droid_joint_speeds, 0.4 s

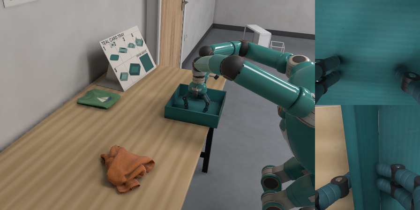R joints 111 61 -66 96 93 -95 -28, 550 -158 830, 0 0 -100, 4 100 0, 22, tips 0 -21 144, 12 18 144, -12 18 144. L joints 143 34 -111 78 -58 69 60, 553 -15 819, -1 0 -100, 100 -3 -1, 74, tips 0 46 146, 12 -45 146, -12 -46 146. Torso joints 322. Base. Camera 383 1286 1548, 24 -84 -48, -96 -29 3

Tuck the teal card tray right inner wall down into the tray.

[-0.02, 0.00, 0.00, 0.01, -0.01, 0.02, 0.00, 0.92, 0.000, -0.007, 0.005, 0.000, 0.010, 0.007, 0.000, 0.007, 0.004, 0.00, 0.00, 0.00, 0.00, 0.00, 0.00, 0.00, 0.40, 0.000, 0.000, 0.000, 0.000, 0.000, 0.000, 0.000, 0.000, 0.000, 0.000, 0.000, 0.000, 0.000]
